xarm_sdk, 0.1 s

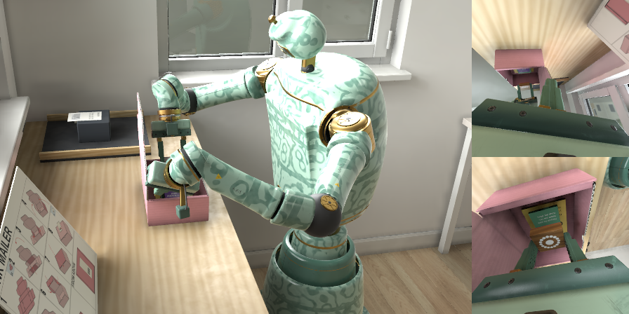R 480 -75 106, 4 40 -92, -99 13 1, 51. L 586 209 186, 17 -72 -67, 94 -9 34, 0. Base. Camera 827 1313 839, -33 -83 -45, -94 35 4
right.set_servo_cartesian([480.2, -75.3, 105.6, 179.5, 23.5, -97.8])
right.set_gripper_position(395)
left.set_servo_cartesian([585.6, 208.9, 186.1, 153.3, 41.2, 66.0])
left.set_gripper_position(0)
base.move(0.0, 0.0, 0.0)

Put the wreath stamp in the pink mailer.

right.set_servo_cartesian([486.4, -73.7, 67.1, 179.6, 23.8, -98.0])
right.set_gripper_position(310)
left.set_servo_cartesian([591.6, 207.4, 186.8, 151.1, 41.0, 62.1])
